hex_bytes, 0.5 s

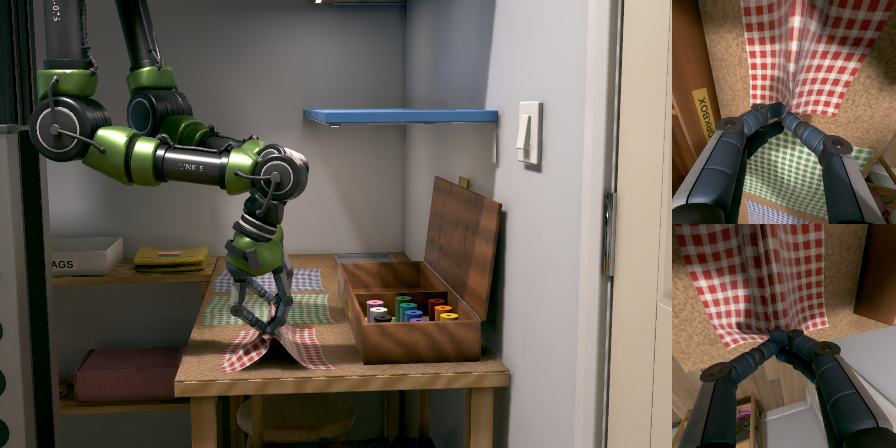R -102 343 1293, 23 97 1, 97 -23 6, 0, tips 0 -13 142, 12 -6 143, -12 -3 143. L -116 343 1500, 23 97 1, -97 23 -5, 0, tips 0 6 145, 12 -7 147, -12 -6 147. Base. Camera 410, 0 14 99, 100 1 0

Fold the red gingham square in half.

8199A56AD4537F27FEFFF8008008008008008008007F08027FE65E6A8BAD8027FDFFE800800800800800800800800800800800800
